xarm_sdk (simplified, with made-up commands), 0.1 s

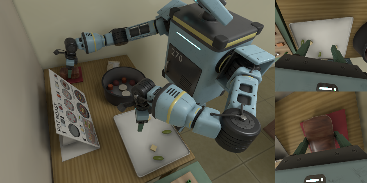R 622 -466 53, 23 -6 -97, -22 -97 1, 85. L 423 161 177, 0 0 -100, -37 -93 0, 71. Base. Camera 666 495 808, -37 -58 -72, -88 47 8
right.set_servo_cartesian([621.7, -465.5, 53.1, 179.7, -13.8, -12.9])
right.set_gripper_position(657)
left.set_servo_cartesian([423.3, 160.7, 176.8, -179.8, 0.2, -21.7])
left.set_gripper_position(547)
base.move(0.0, 0.0, 0.0)

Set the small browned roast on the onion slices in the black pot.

right.set_servo_cartesian([621.6, -465.5, 43.1, 179.7, -14.3, -12.8])
right.set_gripper_position(626)
